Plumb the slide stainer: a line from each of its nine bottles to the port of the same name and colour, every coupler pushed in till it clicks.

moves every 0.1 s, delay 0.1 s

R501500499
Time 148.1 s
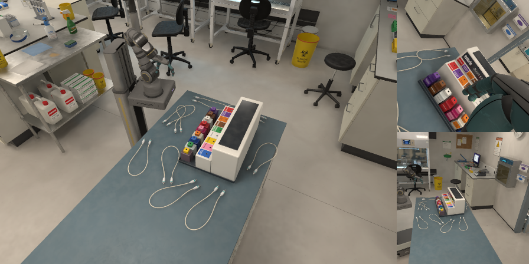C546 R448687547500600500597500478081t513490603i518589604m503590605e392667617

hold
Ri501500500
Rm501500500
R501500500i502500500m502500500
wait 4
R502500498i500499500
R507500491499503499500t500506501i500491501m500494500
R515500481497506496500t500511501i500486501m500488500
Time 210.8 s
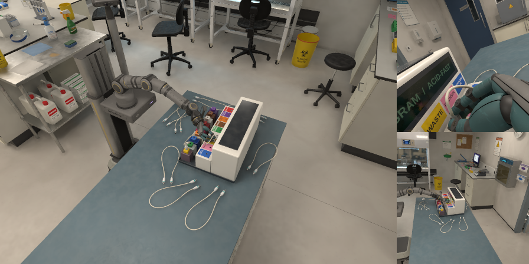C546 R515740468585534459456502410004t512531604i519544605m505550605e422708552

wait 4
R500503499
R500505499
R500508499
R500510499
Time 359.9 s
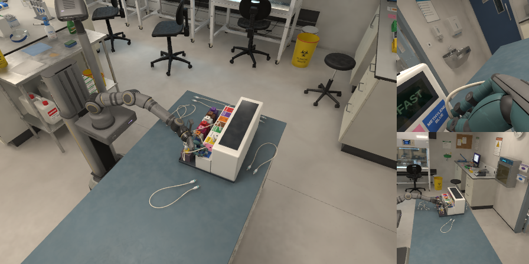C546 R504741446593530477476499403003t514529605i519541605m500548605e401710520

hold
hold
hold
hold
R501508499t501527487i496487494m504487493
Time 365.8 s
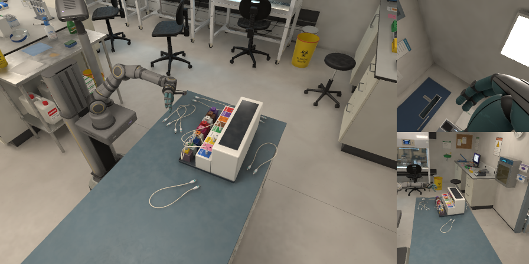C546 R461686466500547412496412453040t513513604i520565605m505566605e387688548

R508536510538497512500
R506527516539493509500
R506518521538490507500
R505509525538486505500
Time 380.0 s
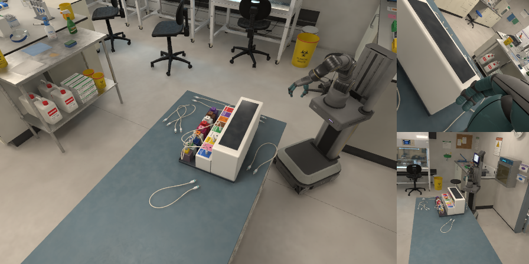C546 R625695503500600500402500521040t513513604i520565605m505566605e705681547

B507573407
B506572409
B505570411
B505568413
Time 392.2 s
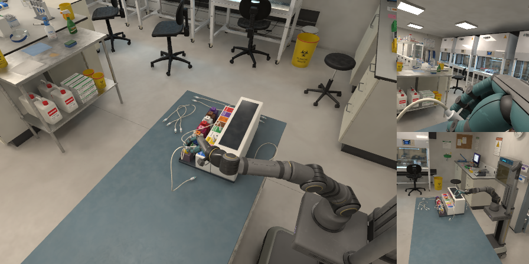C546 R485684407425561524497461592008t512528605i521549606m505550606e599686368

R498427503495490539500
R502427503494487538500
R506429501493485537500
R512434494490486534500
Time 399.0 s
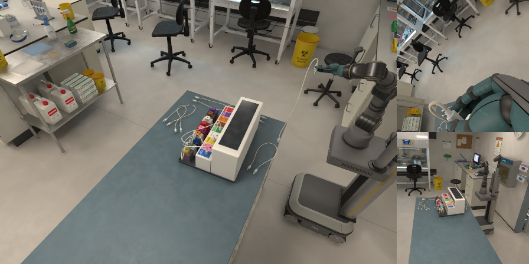C546 R627641482408511537536561571008t512528605i520549605m506549605e715668477

B501467545
B502462551
B502458557
B503453562
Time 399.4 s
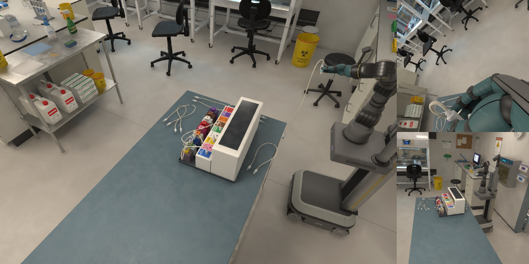C546 R634641479404511525526561575008t512528605i520549605m506549605e721668485

B503449568
B504446573
B504443578
B504440581
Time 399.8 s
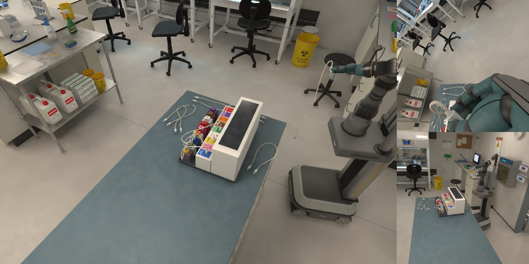C546 R644641477401511507512561578008t512528605i520549605m506549605e728668499

B505437585
B505435588
B506433590
B505432591
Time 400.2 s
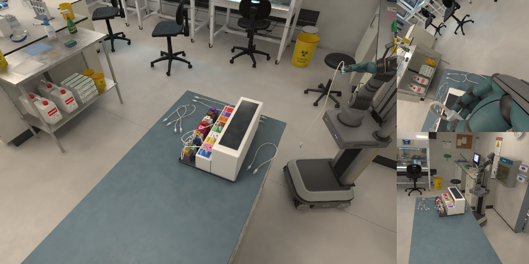C546 R657641477402511484494561579008t512528605i520549605m506549605e734668517

B506431593
B506431594
B506431593
B506432592
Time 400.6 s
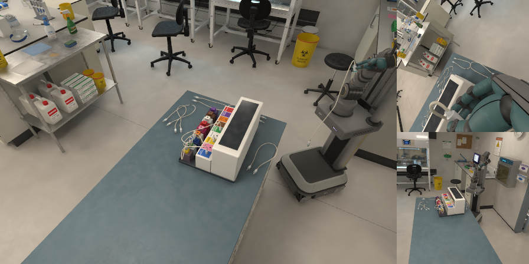C546 R670641480409511460474561575008t512528605i520549605m506549605e735668539

B506432591
B505434590
B505435587
B505438584
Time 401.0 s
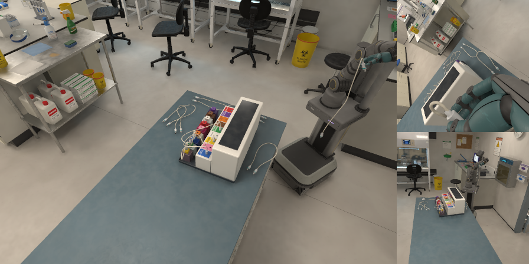C546 R682641487422511438456561566008t512528605i520549605m506549605e730668560

B505440581
B504444577
B503447572
B503451566
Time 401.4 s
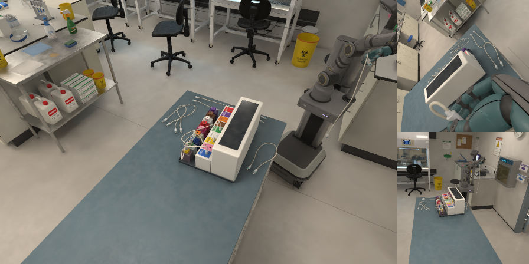C546 R691641495438511422443561555008t512528605i520549605m506549605e722668576

B502454561
B502459556
B502463550
B502468543
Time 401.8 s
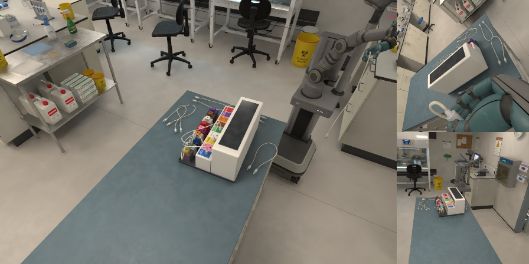C546 R697641502452511413434561544008t512528605i520549605m506549605e713668588

B501473536
Rt503518493 B500479529
B500484521
B500489514
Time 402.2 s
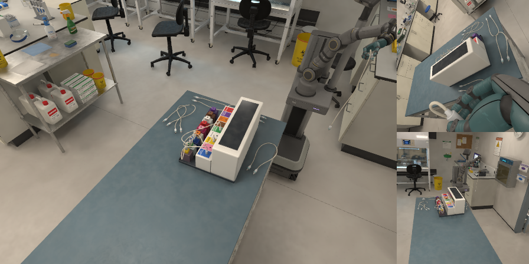C546 R700641507462511408430561537008t512528605i520549605m506549605e706668594

hold
B500497502
B500493500
B500486500
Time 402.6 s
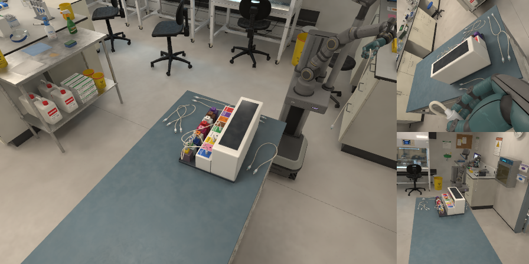C546 R700641509464511407429561535008t513528605i520549605m506549605e705668596

B500479500
B500472499
B500466499
B500460499
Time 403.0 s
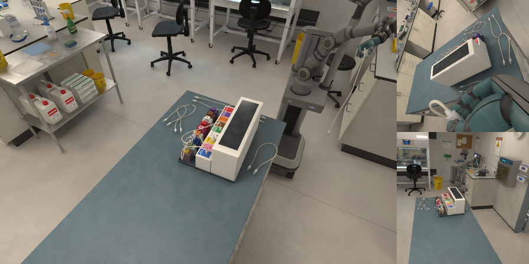C546 R694641512464511407429561535008t513528605i520549605m506549605e698668599

B500454500
B500448499
B500443499
B500439499
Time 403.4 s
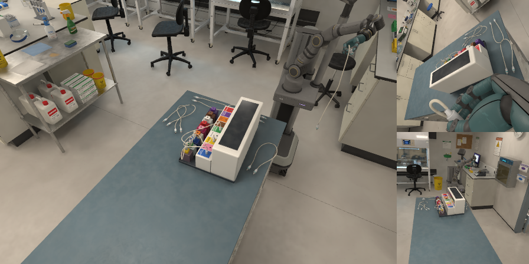C546 R678641520464511407429561535008t513528605i520549605m506549605e682668607

B500435499
B500431499
B500427499
B500424499
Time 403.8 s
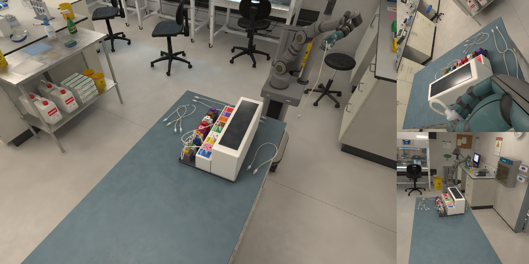C546 R658641530464511408429561535008t513528605i520549605m506549605e660668619

B500422499
B500421499
B500420499
B500419499
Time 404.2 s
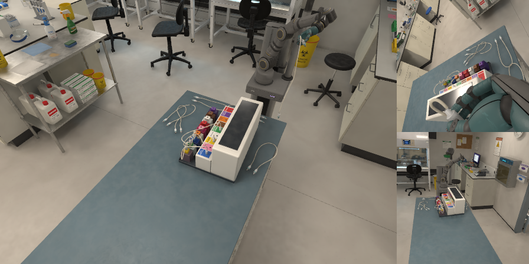C546 R631641544463511408429561535008t513528605i520549605m506549605e632668633

B500419499
B500420499
B500421499
B500423499
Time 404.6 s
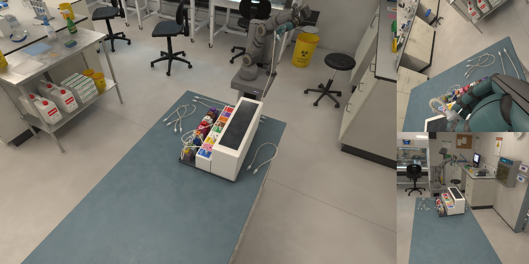C546 R599641560463511408429561536008t513528605i520549605m506549605e604668648

B500425499
B500428498
B500431499
B499435499
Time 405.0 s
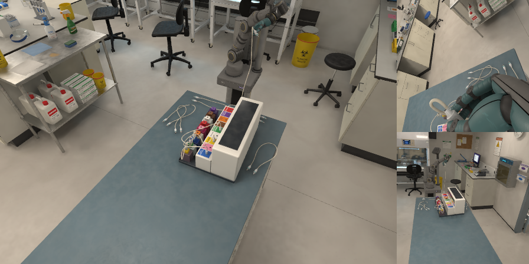C546 R572641574463511408429561536008t513528605i520549605m506549605e577668661

B499439499
B500444499
B501450499
B500455500
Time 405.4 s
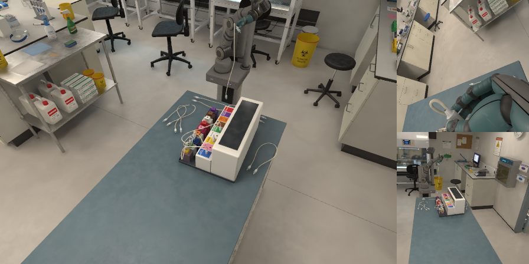C546 R552641585462511408430561536008t513528605i520549605m506549605e556668673

B500461499
B500467500
B500474499
B500480500
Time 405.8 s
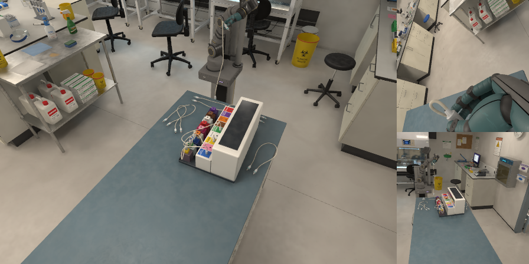C546 R536641593462511408430561536008t513528605i520549605m506549605e541668681

B500487500
B500493500
B500496502
B500494508
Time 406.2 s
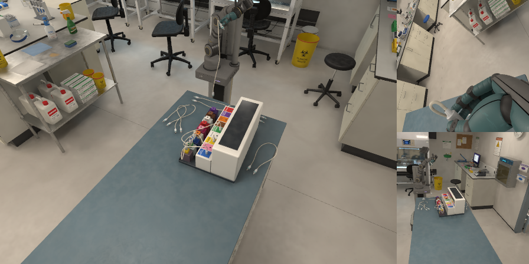C546 R530641596462511408430561536008t513528605i520549605m506549605e536668683

B500488516
B500481523
B501475530
B501469537
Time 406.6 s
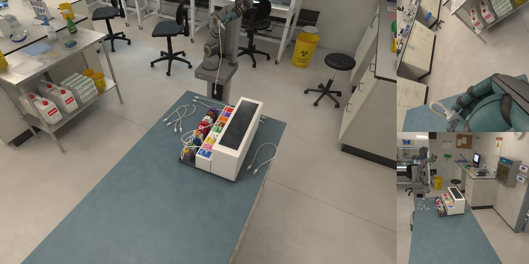C546 R531641598466511407428561534008t513528605i520549605m506549605e533668686

B501464544
B502458551
B503453557
B503448563
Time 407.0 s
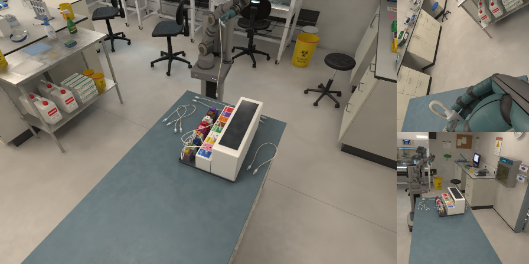C546 R532641605477511403425561525008t513528605i520549605m506549605e524668692

B503445568
B504441573
B505437578
B505433582
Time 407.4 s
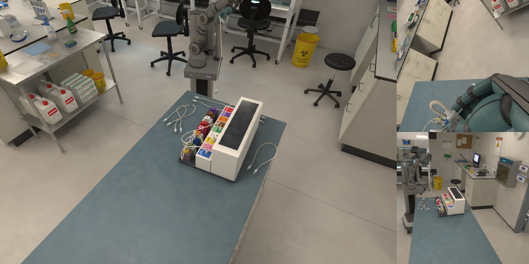C546 R532641615495511401422561511008t513528605i520549605m506549605e509668699

B505430585
B505428588
B506427590
B507425592
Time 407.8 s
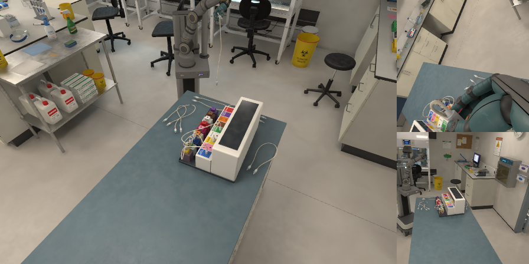C546 R529641628518511402421561493008t513528605i520549605m506549605e487668704

B507424593
B506424594
B506425593
B506425592
